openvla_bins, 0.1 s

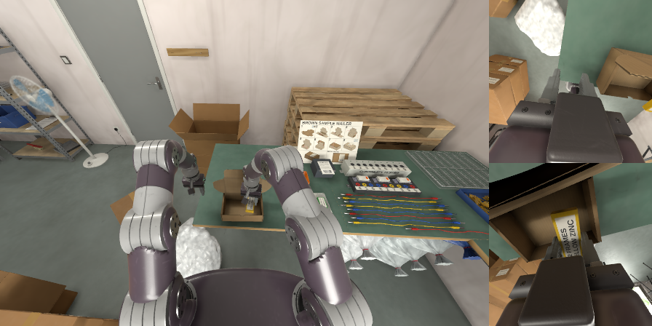R 33 197 835, 1 72 70, 99 10 -12, 39. L -239 151 841, 0 70 71, 100 1 -1, 40. Base. Camera 843, 0 -71 -70

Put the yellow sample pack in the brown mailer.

118 133 137 128 122 122 98 128 128 128 128 128 128 107 128 128 128
